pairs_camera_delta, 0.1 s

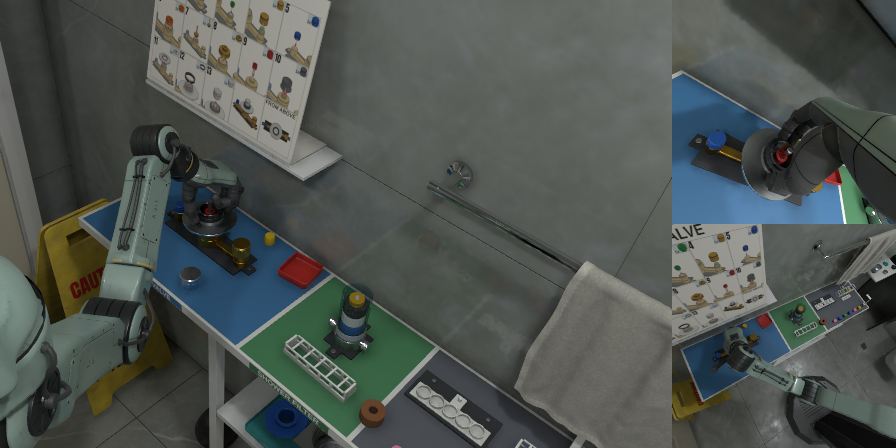R -272 -30 1379, -10 75 65, 74 -39 56, 58, tips 19 17 149, 31 93 150, 8 94 150, -13 48 80. Camera 988, 12 -76 -64

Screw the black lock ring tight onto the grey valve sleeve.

position x=+1 y=-1 z=-1 grip=-3 thumb thumb_x=+0 thumb_y=-1 thumb_z=+0 index index_x=+0 index_y=-4 index_z=+0 middle middle_x=+0 middle_y=-5 middle_z=+0 ring ring_x=+0 ring_y=+0 ring_z=+0
